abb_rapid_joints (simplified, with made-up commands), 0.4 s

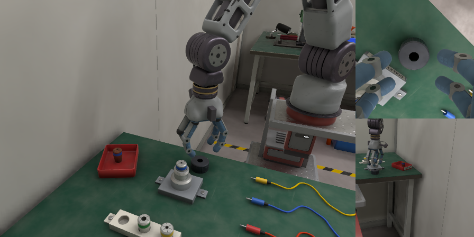R joints 39 27 119 1 34 -170, 673 -291 836, 0 1 -100, -66 75 1, 52, tips 18 -34 147, 18 34 146, -18 33 147, -18 -33 146. Torso joints 336. Base. Camera 1200 -150 1213, -82 -33 -48, -38 93 1
MoveAbsJ [38.6,26.8,119.3,0.6,34.2,-170.5], v10, fine, tool0;
g_MoveTo 51.7;
Set_thumb [18.0,-34.0,146.7];
Set_index [18.4,33.8,146.5];
Set_middle [-18.4,33.5,146.7];
Set_ring [-18.4,-33.2,146.5];
Set_torso [336.3];
Set_base [0.0,0.0,0.0];

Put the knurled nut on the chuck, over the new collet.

MoveAbsJ [38.6,31.5,119.8,0.7,29.0,-170.6], v150, fine, tool0;
g_MoveTo 51.8;
Set_index [18.4,33.8,146.4];
Set_middle [-18.4,33.6,146.7];
Set_ring [-18.4,-33.3,146.7];
Set_base [0.0,0.2,0.0];
